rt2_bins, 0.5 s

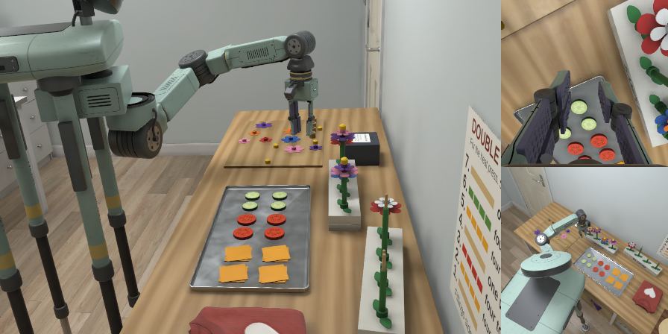R 698 95 975, 0 -1 -100, 78 -63 0, 31. Base. Camera 417 -1302 1479, 8 91 -40, 99 -11 -7

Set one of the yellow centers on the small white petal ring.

0 159 217 109 128 127 133 188 128 128 128
